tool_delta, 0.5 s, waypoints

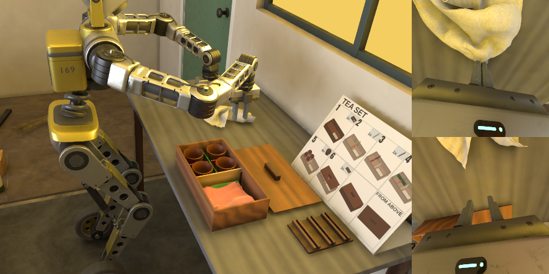R 175 700 1264, -1 100 0, 93 0 36, 33. L 60 768 1487, 0 100 0, -93 0 -37, 1. Base. Camera 803, 4 53 84, 100 -7 0

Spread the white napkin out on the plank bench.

L479514499500500500499 B500500500
